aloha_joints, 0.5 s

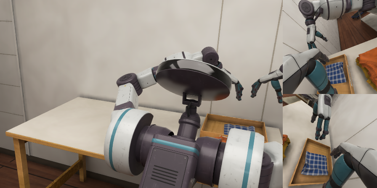R joints 130 45 -61 78 100 -85 -36, 862 -248 1072, 14 -6 -99, 35 94 -1, 119, tips 21 -13 152, 30 130 153, 5 131 155. L joints 136 30 -70 99 89 -76 7, 754 -51 1072, 12 5 -99, -47 88 -1, 119, tips 22 14 152, 30 -129 154, 5 -130 155. Torso joints 240. Base. Camera -638 -197 1487, 86 41 -30, 43 -90 3
[2.374, 0.529, -1.222, 1.723, 1.548, -1.330, 0.114, 1.00, 0.022, 0.014, 0.152, 0.030, -0.129, 0.154, 0.005, -0.130, 0.155, 2.274, 0.784, -1.071, 1.369, 1.750, -1.489, -0.632, 1.00, 0.021, -0.013, 0.152, 0.030, 0.130, 0.153, 0.005, 0.131, 0.155, 0.240, 0.000, 0.000, 0.000]

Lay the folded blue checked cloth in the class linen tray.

[2.422, 0.637, -1.212, 1.852, 1.542, -1.398, 0.345, 1.00, 0.022, 0.014, 0.151, 0.030, -0.129, 0.154, 0.005, -0.130, 0.154, 2.285, 0.900, -1.050, 1.550, 1.731, -1.496, -0.349, 1.00, 0.021, -0.013, 0.152, 0.030, 0.129, 0.154, 0.005, 0.130, 0.154, 0.241, 0.000, 0.000, 0.000]
